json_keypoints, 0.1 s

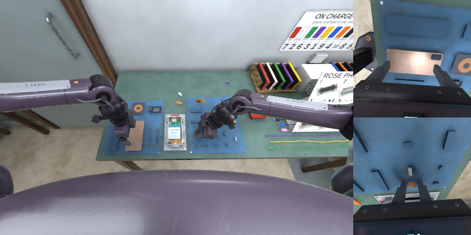R 396 -105 16, -1 40 -91, -100 -3 0, 27. L 385 217 59, 0 0 -100, 100 1 0, 104. Base. Head 0 60. Camera 122 0 659, 49 0 -87, 0 -100 0
{"right": {"points": [397.5, -153.8, 125.8, 419.6, -104.7, 16.0, 372.6, -105.9, 16.1]}, "left": {"points": [384.7, 216.4, 179.2, 446.5, 217.4, 59.1, 322.5, 215.8, 59.3]}, "base": [0.0, 0.0, 0.000], "head": [-0.002, 1.050]}

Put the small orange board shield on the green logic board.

{"right": {"points": [398.1, -153.8, 126.1, 413.2, -104.6, 16.4, 379.2, -105.8, 16.4]}, "left": {"points": [384.5, 216.3, 179.3, 446.2, 217.2, 59.2, 322.3, 215.6, 59.4]}}
